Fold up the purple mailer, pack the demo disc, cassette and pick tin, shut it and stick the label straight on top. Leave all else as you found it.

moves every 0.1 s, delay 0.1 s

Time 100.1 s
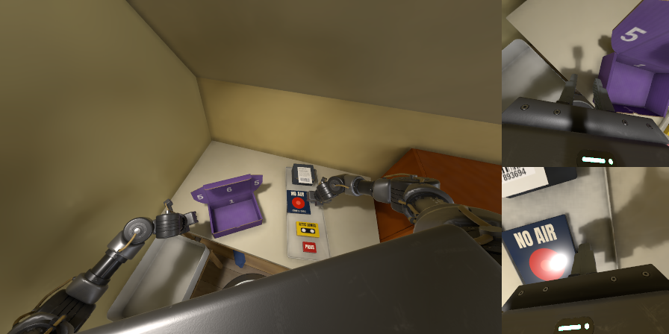C553 R586721358503597526599500490000e613609306 L430691320500590544595486529030e388635237

L500500500
hold
hold
R495500500
R490500501
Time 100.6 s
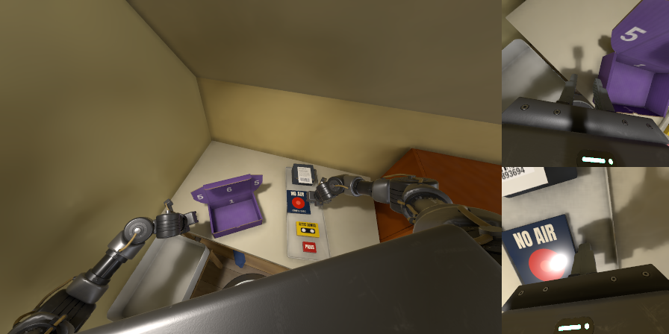C553 R586721358503597526599500490000e613609306 L431691320500590544595486529030e388635237

R487500501
R489501502 L499501500
R492501501e495500505
hold
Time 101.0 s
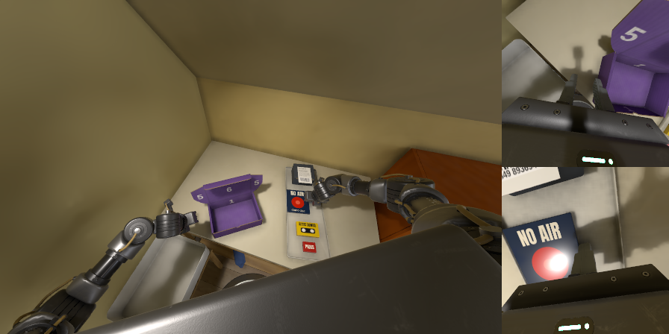C553 R582721359504597526599499490000e611610308 L430691320500590544595486529030e387635237

R496499500500500502500
R496497500500500503500
R495494500500499505500
R495491501501499506500
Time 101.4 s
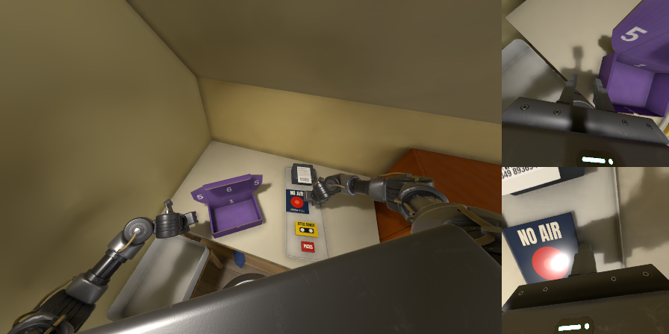C553 R582720358502597526599501489000e612609307 L430691320500590544595486529030e387635237

R495488501501499509500
R495485501501500510500
R493482501501500513500
R492480501501500514500
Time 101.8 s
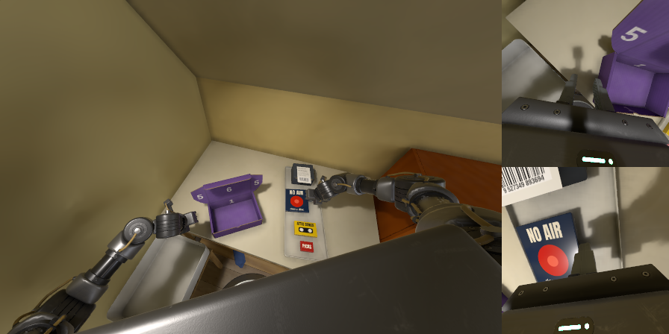C553 R581716359491596527599512490000e618605305 L430691320500590544595486529030e388635237

R491479501502500516500
R489477500502500517500 L500499500
R487477500502500518500
R485478501502500518500
